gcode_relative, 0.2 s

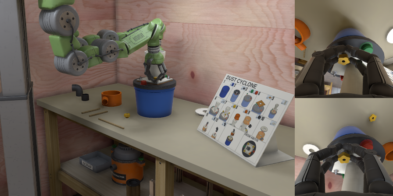R 538 134 209, 11 18 -98, -85 53 0, 0, tips 18 -10 142, 18 5 141, -18 21 146, -18 -20 146. L 572 317 209, -12 -17 -98, 85 -53 -1, 0, tips 18 9 143, 18 -3 141, -18 -21 147, -18 21 146. Base. Camera 109 -1577 594, 21 94 -27, 98 -22 0

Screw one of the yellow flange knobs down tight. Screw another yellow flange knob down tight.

T1 G91 G1 X4.6 Y-1.9 Z-0.8 A0.1 B0.4 C15.6 S42.0
T1 M100 (thumb) 0.0 -15.4 1.6
T1 M100 (index) 0.0 17.6 2.3
T1 M100 (middle) 0.0 20.3 3.2
T1 M100 (ring) 0.0 -19.5 2.3
T2 G91 G1 X-4.2 Y2.4 Z0.4 A-0.3 B-0.2 C16.4 S39.7
T2 M100 (thumb) 0.0 18.2 3.2
T2 M100 (index) 0.0 -22.5 4.1
T2 M100 (middle) 0.0 -22.3 4.1
T2 M100 (ring) 0.0 22.3 4.1
